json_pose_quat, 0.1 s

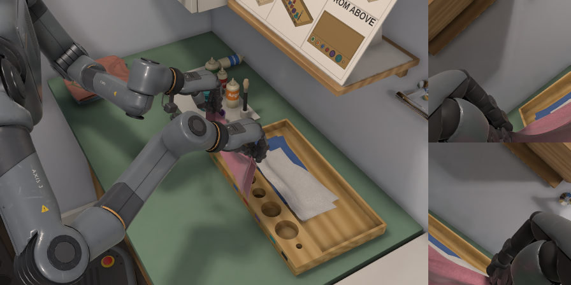R 553 -180 200, 34 8 -94, 91 20 35, 0, tips 16 43 122, 24 50 125, 6 48 124, -13 47 121. L 517 -2 200, 34 9 -94, -92 -19 -35, 0, tips 17 -39 123, 24 -50 125, 6 -49 123, -13 -47 121. Camera 261 -930 991, 19 70 -69, 96 -27 -1
{"right": {"position": [0.553, -0.180, 0.200], "rotation": [0.110, 0.616, 0.767, 0.142], "gripper": 0.000, "thumb": [0.016, 0.043, 0.122], "index": [0.024, 0.050, 0.125], "middle": [0.006, 0.048, 0.124], "ring": [-0.013, 0.047, 0.121]}, "left": {"position": [0.517, -0.002, 0.200], "rotation": [0.144, -0.764, 0.619, -0.108], "gripper": 0.000, "thumb": [0.017, -0.039, 0.123], "index": [0.024, -0.050, 0.125], "middle": [0.006, -0.049, 0.123], "ring": [-0.013, -0.047, 0.121]}}

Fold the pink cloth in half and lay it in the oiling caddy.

{"right": {"position": [0.575, -0.190, 0.200], "rotation": [0.120, 0.618, 0.762, 0.151], "thumb": [0.023, 0.076, 0.103], "index": [0.022, 0.028, 0.113], "middle": [0.006, 0.039, 0.118]}, "left": {"position": [0.539, -0.013, 0.201], "rotation": [0.153, -0.763, 0.617, -0.117], "thumb": [0.022, -0.075, 0.104], "index": [0.022, -0.029, 0.114], "middle": [0.006, -0.041, 0.119]}}
